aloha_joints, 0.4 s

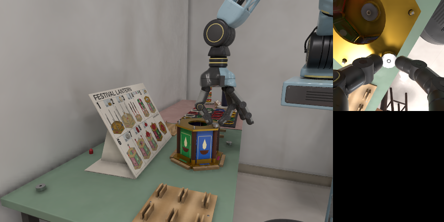R joints -96 34 -55 135 51 36 146, 356 337 171, 0 -1 -100, -82 -57 0, 17, tips 0 -20 175, 30 107 169, 0 20 178, -30 108 169. Torso joints 566. Camera 88 1027 357, 55 -81 -21, -82 -57 0
[-1.669, 0.592, -0.956, 2.350, 0.888, 0.621, 2.545, 0.11, 0.000, -0.020, 0.175, 0.030, 0.107, 0.169, 0.000, 0.020, 0.178, -0.030, 0.108, 0.169, 0.566]

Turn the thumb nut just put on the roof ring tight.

[-1.514, 0.501, -0.760, 2.357, 0.723, 0.515, 1.861, 0.19, 0.000, -0.028, 0.175, 0.030, 0.112, 0.166, 0.000, 0.026, 0.178, -0.030, 0.113, 0.166, 0.567]
